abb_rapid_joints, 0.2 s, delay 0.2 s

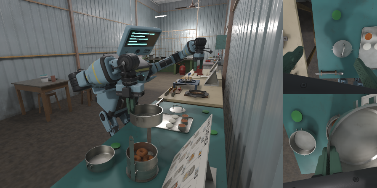R joints 132 58 -88 75 95 -108 -92, 540 -455 276, 0 0 -100, 94 35 0, 4. L joints 147 55 -94 82 -74 115 -149, 499 390 365, -1 0 -100, 0 -100 0, 110. Torso joints 415. Base. Camera 986 -897 534, -63 72 -28, 76 65 -3
T_ROB_R: MoveAbsJ [132.5,57.9,-87.7,75.2,94.8,-108.2,-92.2], vmax, fine, tool0;
T_ROB_R: g_MoveTo 3.5;
T_ROB_L: MoveAbsJ [147.4,54.6,-93.6,82.4,-74.0,114.5,-149.3], vmax, fine, tool0;
T_ROB_L: g_MoveTo 110.0;
Set_torso [414.8];
Set_base [0.0,0.0,0.0];

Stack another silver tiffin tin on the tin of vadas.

T_ROB_R: MoveAbsJ [129.9,62.3,-87.3,79.5,94.3,-105.9,-82.1], vmax, fine, tool0;
T_ROB_R: g_MoveTo 0.0;
T_ROB_L: MoveAbsJ [147.4,54.6,-93.6,82.4,-74.0,114.5,-149.4], vmax, fine, tool0;
